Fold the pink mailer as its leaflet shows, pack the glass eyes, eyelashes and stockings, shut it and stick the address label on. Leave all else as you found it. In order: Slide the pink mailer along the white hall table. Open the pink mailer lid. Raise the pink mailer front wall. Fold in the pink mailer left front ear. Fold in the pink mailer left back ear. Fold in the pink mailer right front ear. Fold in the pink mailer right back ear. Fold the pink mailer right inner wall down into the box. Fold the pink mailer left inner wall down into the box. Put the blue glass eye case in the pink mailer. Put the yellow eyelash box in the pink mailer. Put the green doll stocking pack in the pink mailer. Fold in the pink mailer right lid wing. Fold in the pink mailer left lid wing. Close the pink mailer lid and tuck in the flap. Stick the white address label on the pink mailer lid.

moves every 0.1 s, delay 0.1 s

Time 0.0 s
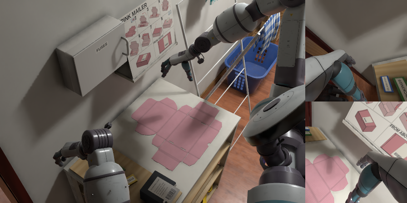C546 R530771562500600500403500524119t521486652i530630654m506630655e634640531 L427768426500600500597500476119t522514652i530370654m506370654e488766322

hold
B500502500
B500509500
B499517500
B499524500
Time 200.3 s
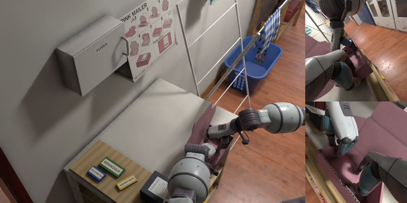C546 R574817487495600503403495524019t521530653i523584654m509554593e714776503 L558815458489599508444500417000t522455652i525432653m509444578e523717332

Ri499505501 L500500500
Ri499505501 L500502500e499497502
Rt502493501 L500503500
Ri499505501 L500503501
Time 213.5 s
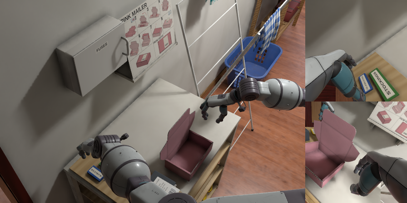C546 R572793512490599496408493539039t521528653i530587655m506589654e713767514 L437795447499600496579498439100t521502654i530382654m506381654e518702340

Rt500504499i500496499m500499500 L497529500
Rt500502500i500500499m500499500 L500524499
Rt500503500i500499500m500499500 L500513500
Rt500506499i500497500m500498500 L501505500
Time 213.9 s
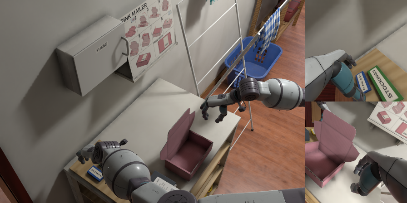C546 R572793512490599496408493539035t521530653i530585654m506587654e713767514 L436806447498600496581499441100t521502654i530382654m506381654e519708346

Rt500501500i500501500m500499500 L500500500
Rt500499500i500502500
L500502500
L500509500
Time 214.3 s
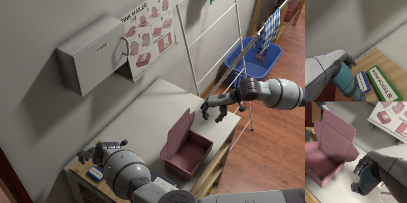C546 R572793512490599496408493539034t521531653i530585654m506586654e714767514 L436807448497600496581500441100t521502654i530382654m506381654e520709346

Rt500499500 L500517499
L500522499500501500500
L500520500
L500517501e502507508
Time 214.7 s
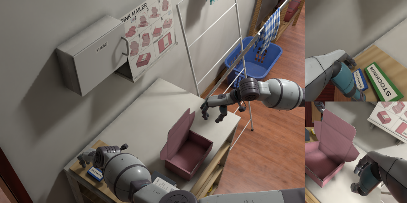C546 R572793512490599496408493539035t521530653i530586654m506586654e714767514 L436814447497600496580499440100t521502654i530382654m506381654e521713348

L500514500e502504507
hold
L500504499
hold
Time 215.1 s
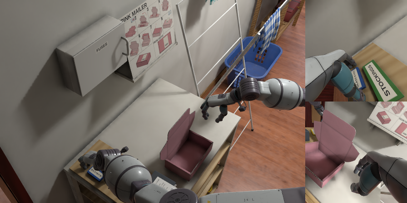C546 R572793512490599496408493539035t521530653i530586654m506586654e714767514 L436818447497600496580500440100t521502654i530382654m506381654e521715350

hold
Li500503500m500502500
Lt500497499i500506500m500506500
Lt500493499i500509500m500509500
Lt500489500i500513501m500512501
Lt500487501i500515501m500512501
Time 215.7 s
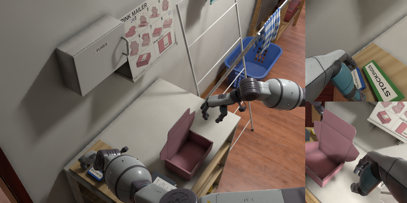C546 R572793512490599496408493539035t521530653i530586654m506586654e714767514 L436818448497600496580500440094t521500653i530385654m506387654e521715351

Lt500486500i500514500m500512500
Lt500487500i500512500m500512500
Lt501500500i500512500m500500499
Lt500495500i500503500m500502499
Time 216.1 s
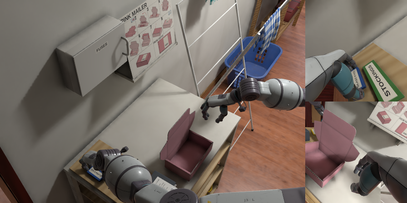C546 R572793512490599496408493539035t521530653i530586654m506586654e714767514 L436818448497600496580500440077t521493653i530394654m505397655e521715350

Lt501484500i500508500m501505499
Lt501473499i500514500m501509499
Lt502471498i500517499m500510499
Lt501472498i500518499m500513498
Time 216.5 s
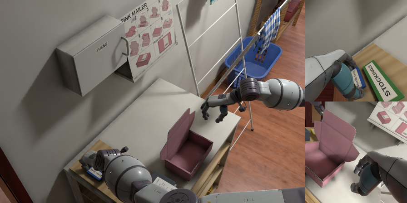C546 R572793512490599496408493539035t521530653i530586654m506586654e714767514 L436817447497600496580500440075t521491653i530395655m506396655e521715350

L501503500
L501501499
L501496499
L501490500
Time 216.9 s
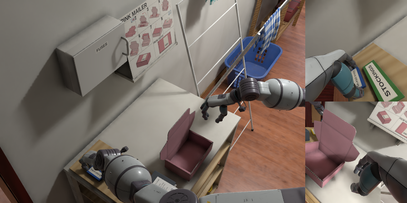C546 R572793512490599496408493539035t521530653i530586654m506586654e714767514 L436817447497600496580500440074t521491653i530396655m506396655e521715350

L500475500
L500463499
L500454500e494475486
L501453500e495474487
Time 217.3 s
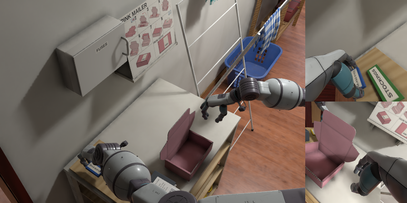C546 R572793512490599496408493539035t521530653i530586654m506586654e713767514 L436805447497600496580500440074t521491653i530396655m506396655e520710346

L500462500e496480490
L500476500e498488495
L501492500
hold
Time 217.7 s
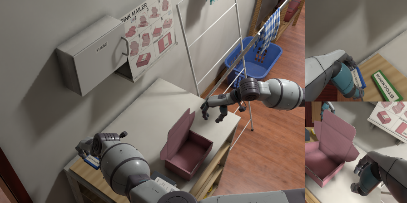C546 R572793512490599496408493539035t521530653i530586654m506586654e714767514 L436791447497600496580500440074t521491653i530396655m506397655e518701341

hold
hold
L507500498500504500500
L516500494500509500500
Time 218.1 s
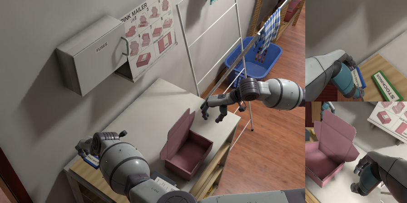C546 R572793512490599496408493539035t521530653i530586654m506586654e714767514 L436790447497600496579500439074t521491653i530396655m506397655e518701341

L529501488500517501500
L540501484500524501500e503495460
L547501480500528501500e505494457
L551501480500529500500e507495458
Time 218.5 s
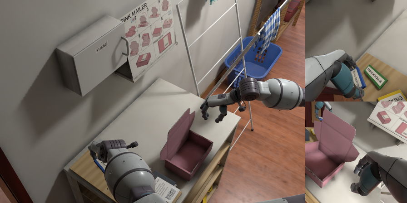C546 R572793512490599495408493539035t521530653i530586654m506586654e714767514 L448791443494600496563501423074t521491653i530396655m506397655e519699329

R500500500500501500500 L552501480500530500500e508497461
L552502480500531500500e509500465
L552501480500531500500e510502468
L552500480500531499500e510504472
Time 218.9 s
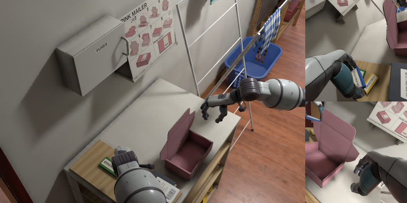C546 R572793512490599495409493540035t521530653i530586654m506586654e714768514 L473791433490599500517502402074t521491653i530396655m506397655e523698311

L553502480499531499500e510506475
L552502480499530500500e509505479
L550502483499529500500e507504484
L548501488499527499500e505503490
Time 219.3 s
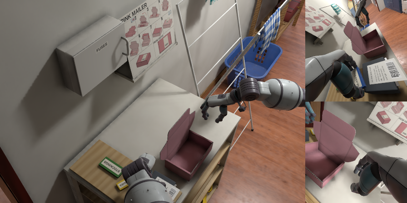C546 R572793512490599495409493540035t521530653i530586654m506586654e714767514 L493791426488599503477501403074t521491653i530396655m506397655e527699300

L546503498499522499500e501504499
L542501510500516499500e497503507
L538503522499510499500e493505517
L533501532499505499500e491505525
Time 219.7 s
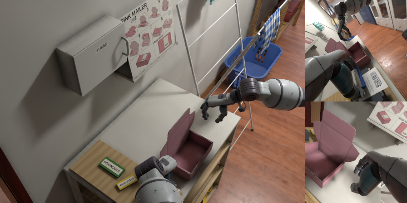C546 R572793512490599496408493540035t521530653i530586654m506586654e713768514 L515792426490599507445500416074t521491653i530396655m506397655e528701298

L534500541500502499500e489504533
L536502547e489505539
L537503549e489507543
L536501549e490506545
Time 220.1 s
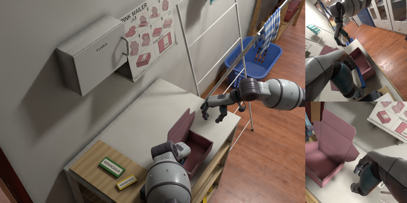C546 R572793512490599496409493540035t521530653i530586654m506586654e713768514 L529792445490599507443500418074t521491653i530396655m506397655e523703312

L534504544e493506543
L529504539e496506539
L522512531500500500500
L517523523
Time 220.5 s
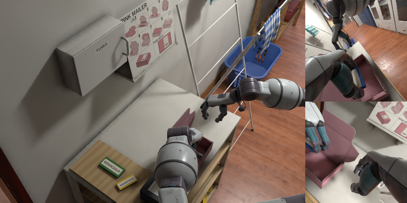C546 R572793512490599496409492540035t521530653i530586654m506586654e713767514 L542793462490599507443500418074t521491653i530396655m506397655e520705331

L510531515
L504536509501500499500
L501537504e504519511
L501533503500500500500e504515510
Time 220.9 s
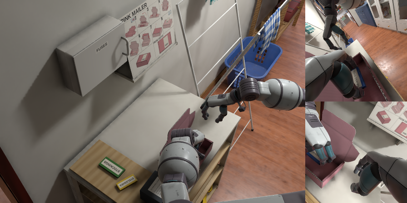C546 R572793512490599496409493540035t521530653i530586654m506586654e713767514 L547808470492599506443500418074t521491653i530396655m506397655e521713341

L500525502500500500500e504512506
L500517500
L500512499
L500509499
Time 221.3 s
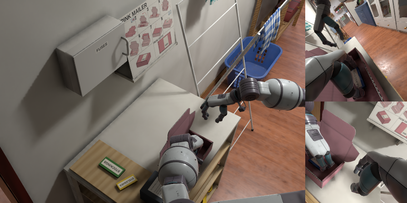C546 R572793512490599496409493540035t521530653i530586654m506586654e713767514 L547818470492600506443500418074t521491653i530396655m506397655e522718344

L500505500
hold
hold
Lt500472497
L500504499t500479499i499512499m500509499
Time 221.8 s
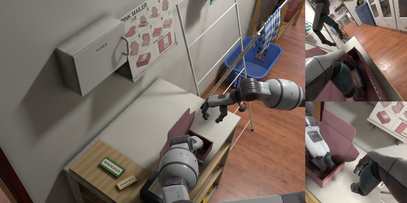C546 R572793512490599496409493540035t521530653i530586654m506586654e714767514 L547819470492599507443501418074t521491653i530397655m506397655e523720344

Lt500493500i500504500m500503500
Lt501500500i500499500m500499500
L499504500t501500500
L499503500t501500500i500498500m500499500
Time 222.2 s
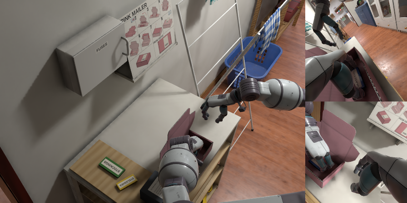C546 R572793512490599496409493540035t521530653i530586654m506586654e714767514 L547819470493599507443501418076t521493653i530397655m506396655e523720344

Lm500499500
L500502500t500502500i500495500m500497500
L500495500t500505500i500489500m500492500
L500486500t500509500i500485500m500489500
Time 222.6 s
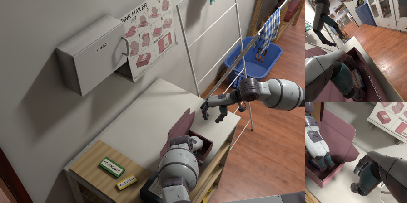C546 R572793512490599496409493540035t521530653i530586654m506586654e713768514 L547819470493599507443501418079t521495653i530396654m506394655e523720344

L499473499t500510500i500487500m500488500
L499465497500500501500t500510500i500491500m500489500e494478492
L499459494t500505500e493475489
L496458491500500501500t500501500e494477484
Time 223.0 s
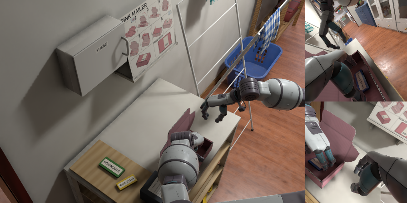C546 R572793512490599496409493540035t521530653i530586654m506586654e713767514 L547811470492599506443500418104t521505653i530379655m505382655e521714342

L491467484e497482478
L484475477500500500500e499485472
L478486469e502490467
L473495462e505494463
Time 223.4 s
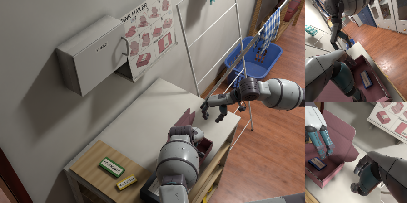C546 R572793512490599496409492540035t521530653i530586654m506586654e713768514 L543794463490599507443500418110t521507653i530376655m505377655e520705332

L467499456e507495458
L463499451e509494455
L462500448e511495455
L461497450e512494459
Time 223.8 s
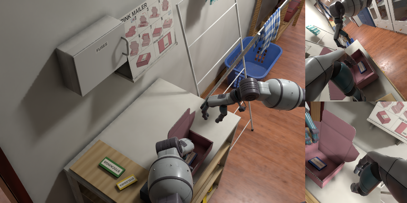C546 R572793512490599495408493540035t521530653i530586654m506586654e714768514 L529793444490599507443500418110t521507653i530376655m505377655e523703314

L462499457499501499500e511496470
L462500467499503499500e507498483
L459500481499506499500
L456501494498509499500
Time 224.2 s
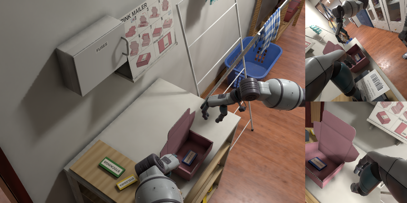C546 R572793512490599496409492540035t521530653i530586654m506586654e714767514 L513791425491599508441501419110t521507653i530377655m505377655e528701300

L451500508497511499500
L448500518497513499500e484506553
L447501523497515499500e484506565
L449501523497515499500e487507570
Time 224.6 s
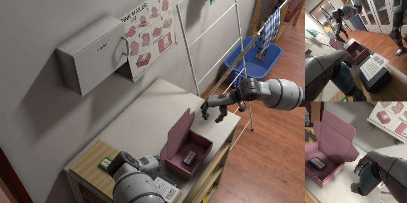C546 R572793512490599496409493540035t521530653i530586654m506586654e713767514 L492791426495600507429501430110t521507653i530377655m505377655e523704313

L459505519497512499500
L470512514497508500500
L483522508498505501500
L492529504
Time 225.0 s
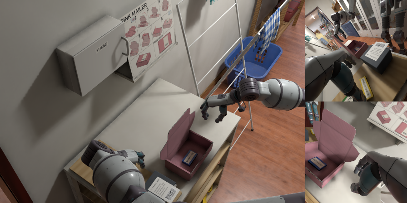C546 R572793512490599496409493540035t521530653i530586654m506586654e713768514 L474794433499600506417503444110t521507653i530377655m505377655e520709339

L498529502
L500522502e502507509
L500512501
hold
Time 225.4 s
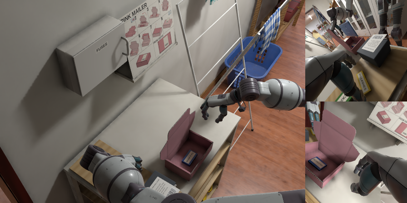C546 R572793512490599496409493540035t521530653i530586654m506586654e713768514 L472805434499600505416502446110t521507653i530377655m505377655e521714347

hold
hold
L500510500
L500519501500499500500
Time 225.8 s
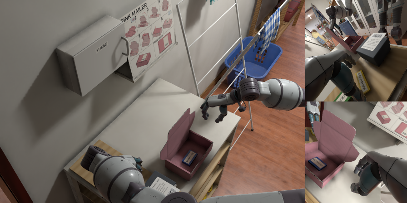C546 R572793512490599496409493540035t521530653i530586654m506586654e713768514 L472806434498600505416501446110t521507653i530377655m505377655e521715348

L501523502
L499519502500499501500
L500517501
L501514499
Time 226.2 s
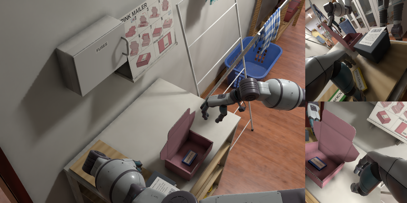C546 R572793512490599496409493540035t521530653i530586654m506586654e713768514 L472815435498600505417501445110t521507653i530377655m505377655e523719351

L500508499
hold
hold
hold
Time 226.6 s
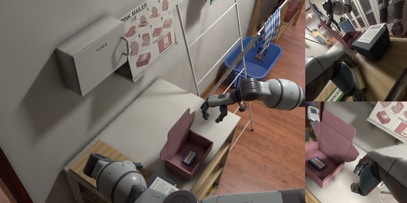C546 R572793512490599496409493540035t521530653i530586654m506586654e713767514 L472818435498600506417502445111t521508653i530377655m505376654e524722353

Lt500499500i500502500m501502500
Lt500495500i500505500m500505500
Lt500492500i500508500m500509500
Lt500488500i500510500m500512500
Lt500486500i500512500m500513500
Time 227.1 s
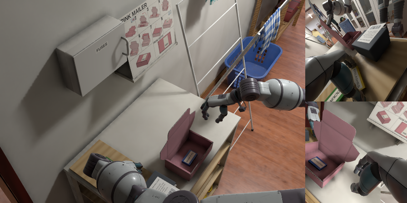C546 R572793512490599496409493540035t521530653i530586654m506586654e713768514 L472818435498600506417502445107t521507653i530380654m505378654e524722353

Lt501486500i500514500m500512500
Lt501485501i500514501m500511501
Lt501496501i500508501m500500501
Lt501487501i500507501m501502500
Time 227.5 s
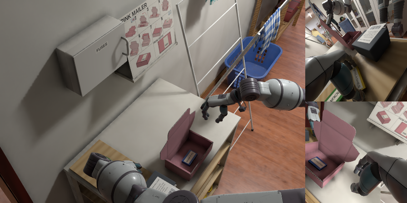C546 R572793512490599496409493540035t521530653i530586654m506586654e713768514 L472818435498600505417501445088t521498653i530387654m505391654e523721353

Lt501477500i500512500m501506499
L500505499t501469499i500518500m501510499
L500503499t501471499m500511499
L500500499t501472498i500518500m500512499
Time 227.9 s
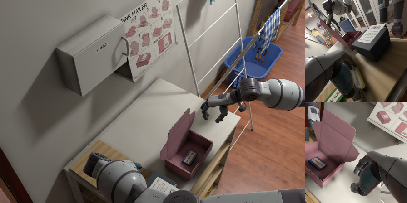C546 R572793512490599496409493540035t521530653i530586654m506586654e713768514 L472817435498600505417501444083t521494653i530390654m506390655e523721352

L499494499
L499487499e496489493
L500472500e494482489
L501461500e494479485
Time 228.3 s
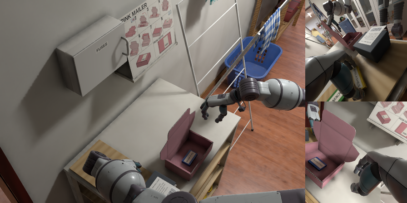C546 R572793512490599496409493540035t521530653i530586654m506586654e713768514 L472813435497600505417500445082t521493653i530391655m506391655e522719350

L501454500e494477484
L501456500e494478486
L499467500
L499480500
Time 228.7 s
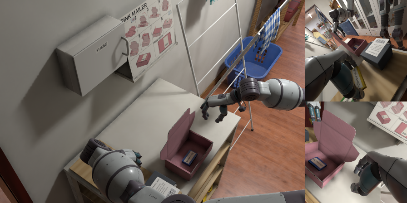C546 R572793512490599496409493540035t521530653i530586654m506586654e714767514 L472794435497600505417500445082t521493653i530391655m506391655e520709343

L500492500
L500498500
hold
hold
